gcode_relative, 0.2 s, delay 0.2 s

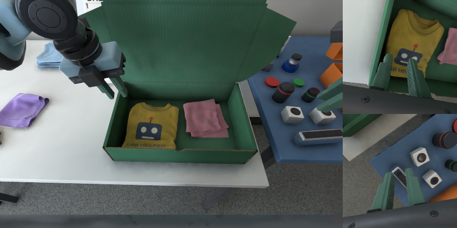R 427 -322 989, 21 1 -98, 92 -35 19, 19. L 489 136 949, 9 -19 -98, 5 -98 20, 24. Base. Head 0 54. Camera 201 0 1259, 58 0 -81, 0 -100 0

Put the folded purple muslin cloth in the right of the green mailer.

T2 G91 G1 X1.1 Y38.6 Z-0.4 A0.7 B0.4 C-0.9 S27.1
